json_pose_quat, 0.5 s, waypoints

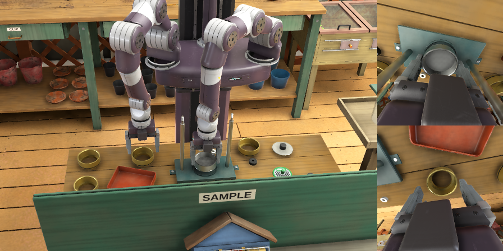R 229 -280 62, 0 1 -100, 1 -100 -1, 94. L 305 -53 55, 0 0 -100, 0 -100 0, 83. Base. Camera 1502 -272 1168, -78 10 -62, 11 99 2
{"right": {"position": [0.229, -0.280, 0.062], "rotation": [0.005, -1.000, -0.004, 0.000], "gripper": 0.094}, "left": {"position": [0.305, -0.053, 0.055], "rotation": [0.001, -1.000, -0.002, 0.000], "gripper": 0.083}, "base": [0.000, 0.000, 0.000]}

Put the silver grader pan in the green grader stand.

{"right": {"position": [0.227, -0.284, 0.038], "rotation": [0.005, -1.000, -0.005, 0.000]}, "left": {"position": [0.305, -0.054, 0.035], "gripper": 0.073}}
